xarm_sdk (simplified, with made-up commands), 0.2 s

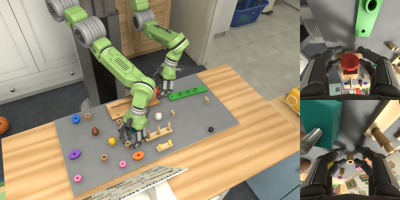R 641 -87 31, 18 -31 -93, 87 50 0, 20, tips 18 -15 147, 18 21 147, -18 18 146, -18 -18 146. L 451 144 51, 5 -32 -95, 100 -3 7, 36, tips 18 26 147, 18 -26 146, -18 -30 147, -18 30 147. Base. Camera 1131 -249 869, -59 30 -75, 43 90 2
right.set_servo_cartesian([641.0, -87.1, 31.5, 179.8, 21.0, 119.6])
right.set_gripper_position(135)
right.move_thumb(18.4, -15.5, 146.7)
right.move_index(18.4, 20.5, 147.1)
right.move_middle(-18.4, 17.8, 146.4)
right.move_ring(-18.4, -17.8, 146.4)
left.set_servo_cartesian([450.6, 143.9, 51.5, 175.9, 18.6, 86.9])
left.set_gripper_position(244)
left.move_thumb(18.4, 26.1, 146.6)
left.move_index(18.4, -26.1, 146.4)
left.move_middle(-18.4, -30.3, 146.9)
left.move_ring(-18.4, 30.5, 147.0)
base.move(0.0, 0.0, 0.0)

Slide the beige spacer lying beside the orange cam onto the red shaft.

right.set_servo_cartesian([640.1, -87.8, 30.1, 180.1, 21.1, 119.8])
right.set_gripper_position(67)
right.move_thumb(18.4, -10.4, 146.7)
right.move_index(18.4, 15.2, 146.9)
right.move_middle(-18.4, 13.8, 146.4)
right.move_ring(-18.4, -13.8, 146.4)
left.set_servo_cartesian([450.7, 143.9, 51.3, 175.9, 18.6, 87.0])
left.set_gripper_position(245)
left.move_thumb(18.4, 26.3, 146.7)
left.move_index(18.4, -26.4, 146.8)
left.move_middle(-18.4, 9.6, 130.0)
left.move_ring(-18.4, -9.6, 130.1)
